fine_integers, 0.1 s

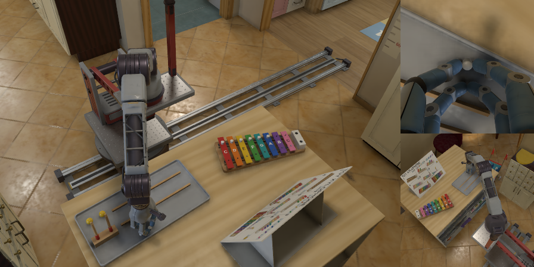R 910 -335 21, 1 0 -100, 49 -87 0, 13, tips 18 -14 146, 18 15 146, -18 7 147, -18 -7 147. Base. Camera 1509 -539 1204, -54 39 -75, 56 83 2
91007,-33545,2088,30363,7952,138,1265,1839,-1380,14628,1842,1484,14625,-1842,651,14658,-1842,-737,14651,0,0,0

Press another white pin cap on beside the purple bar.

90954,-33504,2093,30380,7953,154,0,1839,585,13671,1842,-1295,13162,-1842,-2025,12992,-1842,1890,12985,0,-1,0
